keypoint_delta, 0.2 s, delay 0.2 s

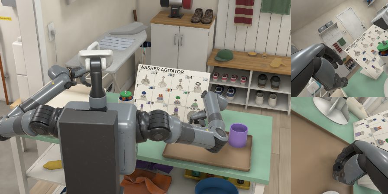R 278 1133 1772, 1 100 0, -86 1 51, 21, tips 17 29 123, 25 66 125, 6 66 124, -13 40 60. L -272 875 1851, 39 81 43, -55 58 -60, 36, tips 17 -20 123, 26 -73 124, 6 -73 124, -15 -73 121. Base. Camera 1161, 0 46 89, 100 -1 0

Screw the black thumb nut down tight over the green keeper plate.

R480435501489499513511499489t502522493i499488497m500489496r500500498 L500500500t500500500i500500500m500500500r500501500 B500500500
